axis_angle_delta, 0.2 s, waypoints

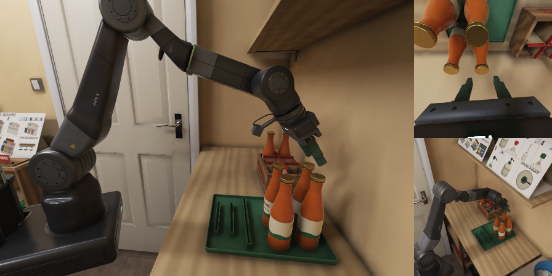R 696 -251 222, 54 -19 -82, 34 94 1, 48. Base. Camera 281 -590 414, 31 90 -29, 94 -33 -1

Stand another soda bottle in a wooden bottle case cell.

position: 0.0 0.0 -1.9; rotation: -0.25 -0.20 0.95 0.6
base: 0.0 0.0 0.0
